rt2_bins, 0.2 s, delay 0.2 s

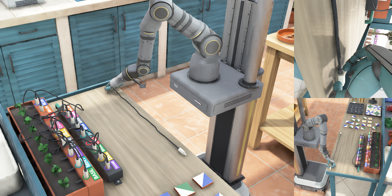R 382 -289 4, 2 -71 -71, 100 4 -1, 13, tips 14 21 91, 14 57 92, 5 37 62. Base. Camera 954 982 841, -44 -72 -54, -85 52 0

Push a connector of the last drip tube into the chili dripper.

0 128 128 128 128 128 128 238 128 128 128 128 126 128 128 128 128 128 128 128
